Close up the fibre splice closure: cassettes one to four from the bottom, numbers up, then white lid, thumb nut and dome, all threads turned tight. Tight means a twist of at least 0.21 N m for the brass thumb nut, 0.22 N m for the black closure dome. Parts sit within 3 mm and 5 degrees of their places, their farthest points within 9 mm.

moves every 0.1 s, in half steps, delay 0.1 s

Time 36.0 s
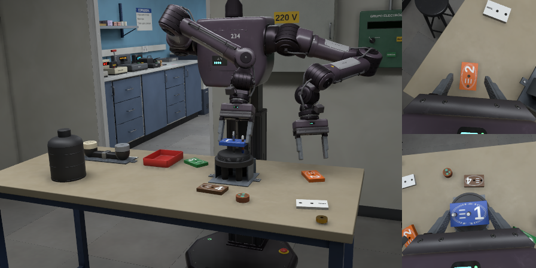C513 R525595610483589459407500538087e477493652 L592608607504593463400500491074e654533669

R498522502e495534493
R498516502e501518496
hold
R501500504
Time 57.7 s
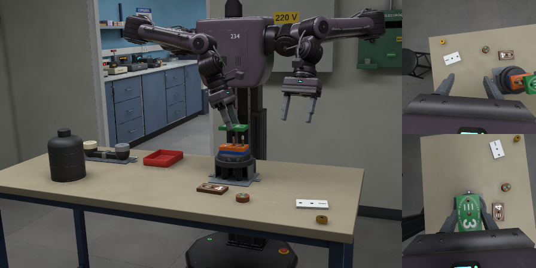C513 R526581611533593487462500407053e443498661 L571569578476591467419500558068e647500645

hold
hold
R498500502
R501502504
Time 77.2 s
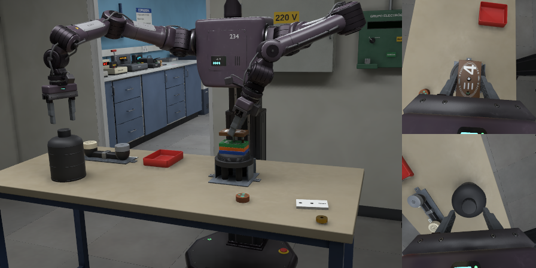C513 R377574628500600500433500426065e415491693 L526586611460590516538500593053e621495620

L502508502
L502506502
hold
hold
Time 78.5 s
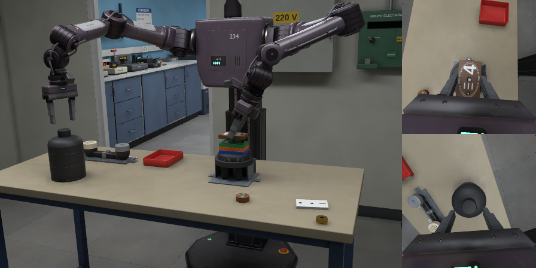C513 R377574628500600500433500426065e414491693 L525587611460590516538500593053e620495620

L502518502
L502520502e495520493
L502514502e499522494
L502506502
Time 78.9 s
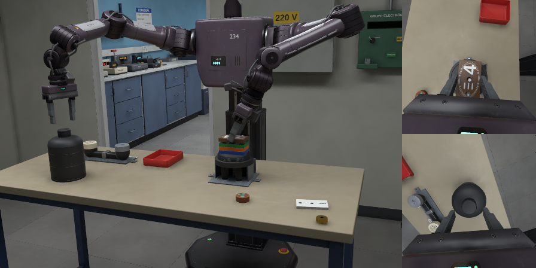C513 R377574628500600500433500426065e415491693 L525591611460590516538500593053e620499619

hold
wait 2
L500500502500500500515
hold
hold
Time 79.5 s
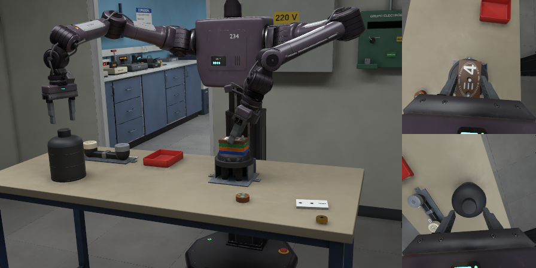C513 R377574628500600500433500426065e414491693 L525591611460590516538500593053e620499619

hold
hold
hold
hold
hold
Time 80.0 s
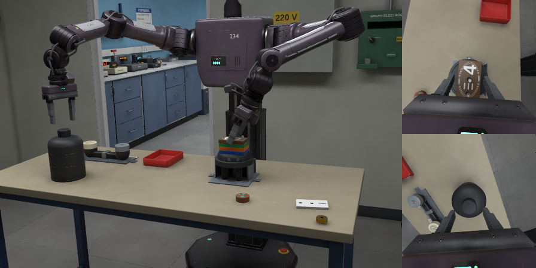C513 R377574628500600500433500426065e414491693 L525592611460590516538500593068e620499619

L502484502
L502466500500498500500
L507452493500488500500
L515448483500476500506
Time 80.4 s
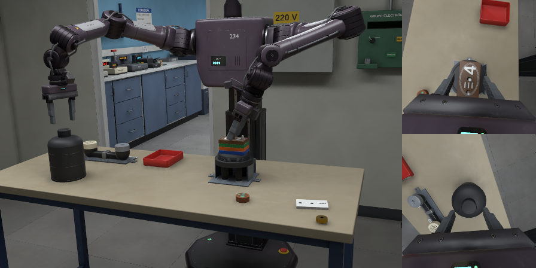C513 R377574628500600500433500426065e414491693 L525585610460590515534500594068e622497620

L523460470500460500500
L528476461500448500500
L530488454500442500500
L534494451500438500500
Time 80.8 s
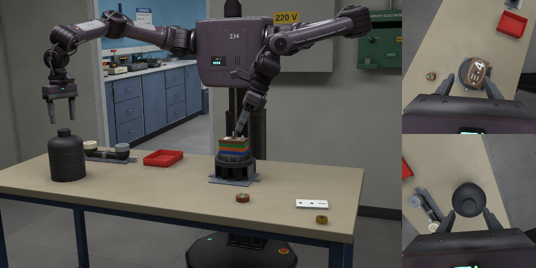C513 R377574628500600500433500426065e415491692 L531579601457590499498500600068e630498625

L534500451498438500500e517506513
L534504453498440500500e512500510
L535506455500438500500
L535508455500438500500
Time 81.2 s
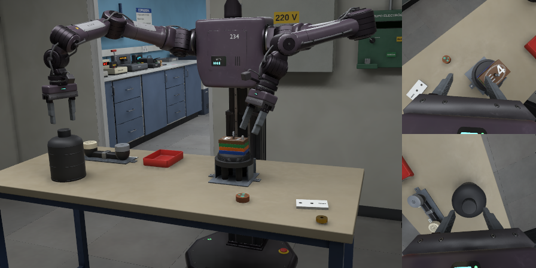C513 R377574628500600500433500426065e415492692 L538580591462590479452500588074e633499628

L535512455500440500500
L535512455498438500500
L535512457498438500500
L537514459500438500500
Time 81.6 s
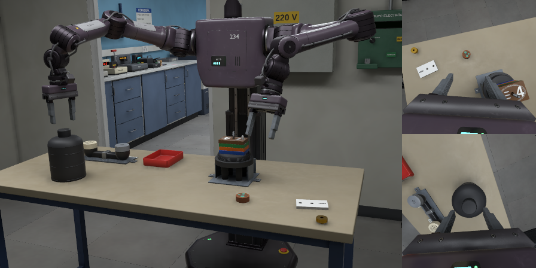C513 R377574628500600500433500426065e415492692 L546583580475590464417500556074e632500627

L536516461500438500500e467490475
L538518461498438500500
L537516459498438500500
L538518463500438500500
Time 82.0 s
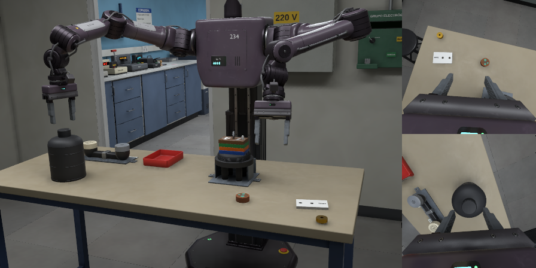C513 R377574628500600500433500426065e415492692 L554587571494590456401500512074e625499622

L536518463500438500500
L536520463500438500500
L536520465500438500500e444502471
L537520467500438500500
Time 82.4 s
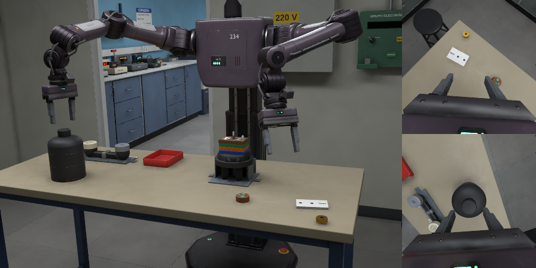C513 R377574628500600500433500426065e414492693 L562592563515590459406500465074e615500616

L537520467498438498500
L537522469498440498500
L535522469500440500500e437512479
L535522469500438500500e429510480
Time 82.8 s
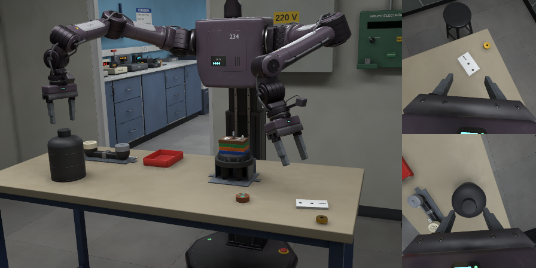C513 R377574628500600500433500426065e414491693 L570597555532590470432500426074e604503611

L533522470500440500500e430522482
L532526472500444500500
L526530475498450500500
L521532482498460500500
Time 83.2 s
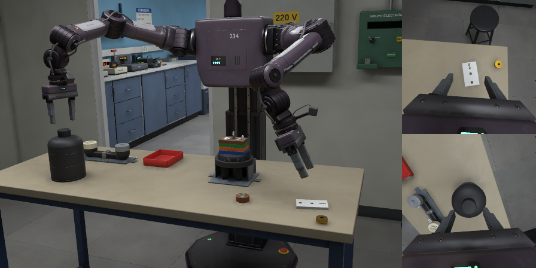C513 R377574628500600500433500426065e414491693 L576603548542590487470500405074e590509608

L514530489500474500500
L509526494500488500500
L506514499498496500500
hold
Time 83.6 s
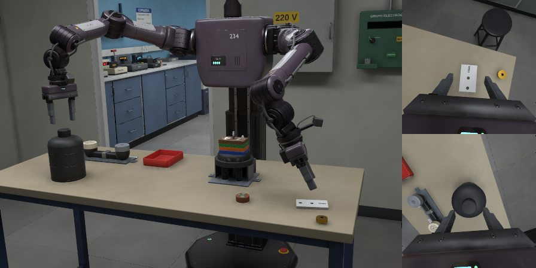C513 R377574628500600500433500426065e414491693 L578609546543590492482500402074e584515608

hold
hold
L503512504
L503526504
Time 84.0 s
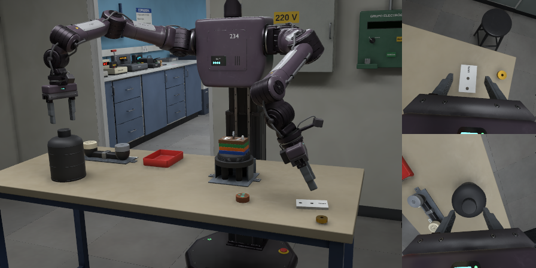C513 R377574628500600500433500426065e414491693 L578610546543590492482499402074e584516608

L503540504
L500546502500500500500
L501544504
L501534504
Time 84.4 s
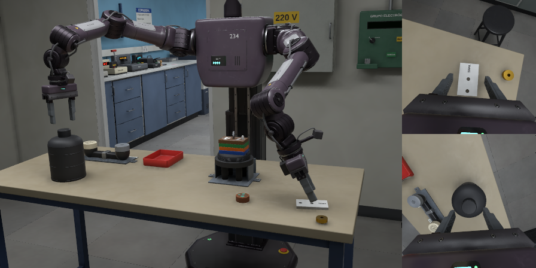C513 R377574628500600500433500426065e414491693 L578619546544590492482500402074e580523609

L503524504
L503516504
L503508506
hold
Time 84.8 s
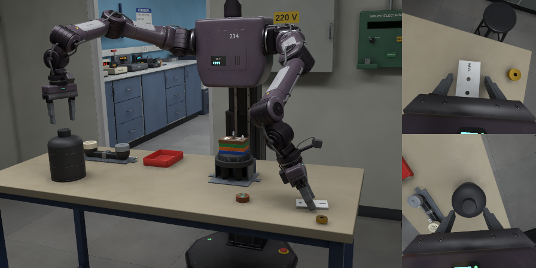C513 R377574628500600500433500426065e414491693 L578624546543590492482500402074e578526610

hold
L503498504500500500460
L503498504500500500460
L503498506500500500460
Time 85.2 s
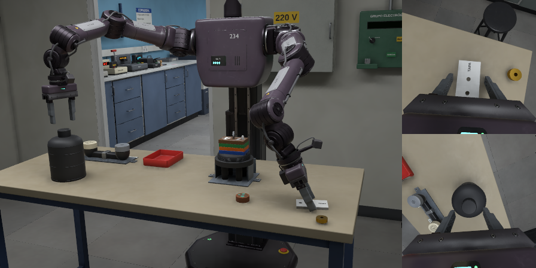C513 R377574628500600500433500426065e414491693 L578624546544590492482500402074e577526610

hold
L503496504500500500460
L503496504500500500460
L503498506500500500490
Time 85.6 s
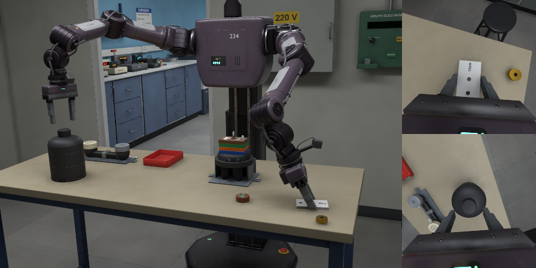C513 R377574628500600500433500426065e414491693 L578624546544590492482500402053e577526610

L503498506500500500490
L503498504500500500490
hold
hold
hold
